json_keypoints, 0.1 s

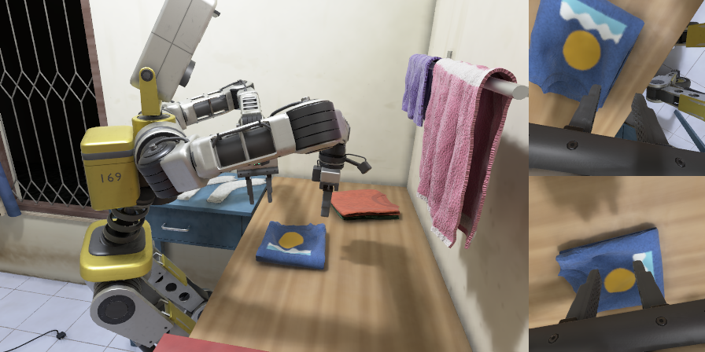R 451 -147 139, -7 -1 -100, -49 -87 4, 40. L 302 -46 145, 7 -12 -99, -96 27 -10, 39. Base. Camera 14 -921 563, 30 88 -36, 95 -32 1
{"right": {"points": [459.6, -145.9, 258.6, 465.8, -120.7, 137.7, 436.7, -172.8, 140.1]}, "left": {"points": [293.4, -31.9, 263.9, 273.8, -37.6, 142.0, 330.5, -53.9, 148.0]}, "base": [0.0, 0.0, 0.000]}

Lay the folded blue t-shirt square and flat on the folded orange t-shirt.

{"right": {"points": [454.5, -152.5, 253.9, 461.8, -126.1, 133.3, 432.6, -178.3, 134.9]}, "left": {"points": [287.3, -39.0, 259.2, 269.7, -49.4, 137.3, 328.2, -57.0, 144.0]}}
